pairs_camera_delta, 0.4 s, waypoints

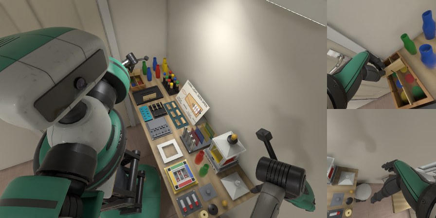R 323 237 465, -1 62 78, 100 3 -1, 96, tips 15 -12 123, 21 106 124, 4 106 125, -13 107 122, -28 104 102. L -244 -287 1209, -13 55 83, 38 80 -47, 0, tips 15 -42 124, 24 -53 126, 6 -53 125, -10 -42 56, -22 -42 51. Base. Camera 894, 1 -62 -78

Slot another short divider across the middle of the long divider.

R: position x=+0 y=+0 z=+0 rotation rx=-0.1 ry=+0.0 rz=+0.0 | L: position x=+0 y=+12 z=+13 rotation rx=-0.1 ry=+0.1 rz=-0.1 grip=+1 thumb thumb_x=+9 thumb_y=-48 thumb_z=-35 index index_x=-8 index_y=+29 index_z=-17 middle middle_x=-3 middle_y=+24 middle_z=-16 ring ring_x=+0 ring_y=+0 ring_z=+0 little little_x=+1 little_y=+1 little_z=+1 | base forward=+0 left=+0 turn_left=+0.0
